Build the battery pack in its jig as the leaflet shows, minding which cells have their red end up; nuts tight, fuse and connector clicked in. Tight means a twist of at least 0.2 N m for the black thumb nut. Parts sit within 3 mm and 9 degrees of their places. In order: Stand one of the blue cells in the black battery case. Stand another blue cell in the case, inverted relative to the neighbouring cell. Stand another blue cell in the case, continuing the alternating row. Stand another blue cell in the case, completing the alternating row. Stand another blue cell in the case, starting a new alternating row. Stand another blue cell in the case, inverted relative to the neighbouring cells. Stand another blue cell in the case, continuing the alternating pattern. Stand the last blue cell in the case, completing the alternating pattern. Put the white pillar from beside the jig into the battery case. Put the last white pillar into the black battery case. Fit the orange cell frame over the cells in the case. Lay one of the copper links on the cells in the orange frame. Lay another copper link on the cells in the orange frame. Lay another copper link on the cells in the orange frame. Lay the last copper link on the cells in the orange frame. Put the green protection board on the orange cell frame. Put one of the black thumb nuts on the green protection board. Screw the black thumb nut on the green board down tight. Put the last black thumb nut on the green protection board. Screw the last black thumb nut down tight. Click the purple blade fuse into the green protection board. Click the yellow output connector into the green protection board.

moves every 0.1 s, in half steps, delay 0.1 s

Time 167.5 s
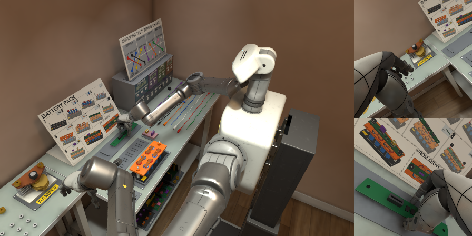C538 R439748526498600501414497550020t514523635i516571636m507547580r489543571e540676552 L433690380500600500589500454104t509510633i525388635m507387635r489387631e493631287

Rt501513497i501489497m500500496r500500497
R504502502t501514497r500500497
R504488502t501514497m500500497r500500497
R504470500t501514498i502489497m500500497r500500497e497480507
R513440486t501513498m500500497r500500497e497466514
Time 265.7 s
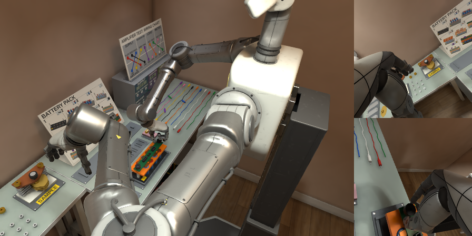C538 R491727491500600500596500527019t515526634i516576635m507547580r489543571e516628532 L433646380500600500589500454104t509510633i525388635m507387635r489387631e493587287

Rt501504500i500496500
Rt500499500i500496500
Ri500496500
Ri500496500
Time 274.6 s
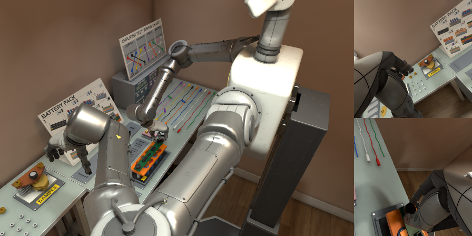C538 R491727492501600500597499524009t515532634i517568635m507547576r489543567e515626532 L433646380500600500589500454104t509510633i525388635m507387635r489387631e493587287

R504500502499586502500t501515496i502483495m500500497r500501497
R502500501500602500500t501515495m500500497r500501497e546512547
R502500501500610500500t501515495m500500497r500501497
R504500502499610502500t501515495m500500497r500501498e566506561
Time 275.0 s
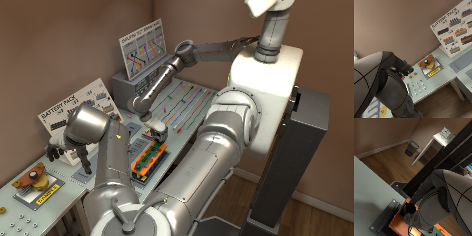C538 R491727491500600501591500458009t516532634i517568635m507547571r489544563e523628539 L433646380500600500589500454104t509510633i525388635m507387635r489387631e493587287

R504500502499610502500t501515496m500501498
R504500502499610502500t501515496m500501498r500502499
R504500502499612502500t501516496m500501499e583496558
R504500502499610502500t501516496m500501499
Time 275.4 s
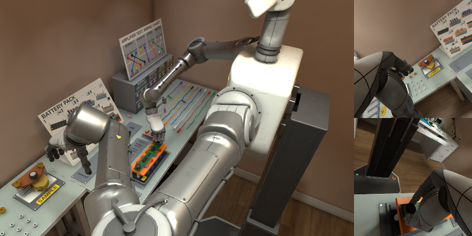C538 R491727491501600501542501409010t515532634i517568635m507548568r489546561e538629552 L433646380500600500589500454104t509510633i525388635m507387635r489387631e493587287

R504500502498602504500t501516495
R504500500498594504500t501515495e600542528
R505500498498592504500t501515495
R506500496498594504500t501516495e644626483
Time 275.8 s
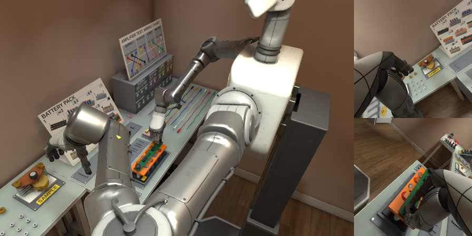C538 R491727492501600501461502408010t515532634i517568635m507549568r489547560e555631561 L433647380500600500589500454104t509510633i525388635m507387635r489387631e493587287

R506500496498598504500t501516495
R505500498500606504500t501517496i502485495
R504500497503610504500t501517496
R504500497503614504500t501517496
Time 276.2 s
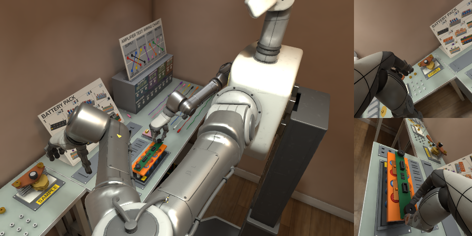C538 R491727492501600499409501458010t515532634i516568635m507549567r489547560e583658552 L433646380500600500589500454104t509510633i525388635m507387635r489387631e493587287

R503500499503614504500t501516495
R503500499504612502500t501516495e521602341
R504500497504612502500t501516495
R503500499502612501500t500516495e470564341
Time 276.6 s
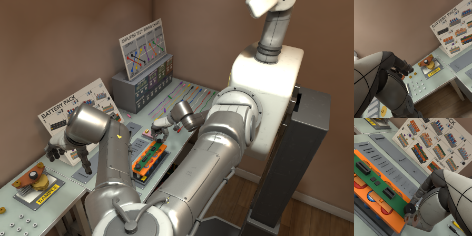C538 R491727492500600499404501527010t515532634i516568635m507549567r489547560e595683523 L433646380500600500589500454104t509510633i525388635m507387635r489387631e493586287

R503500499503598499500t500516495
R504498497503570499500t500516495e454520420
R501498498503542499500t500516495
R503498499503518499500t500515496
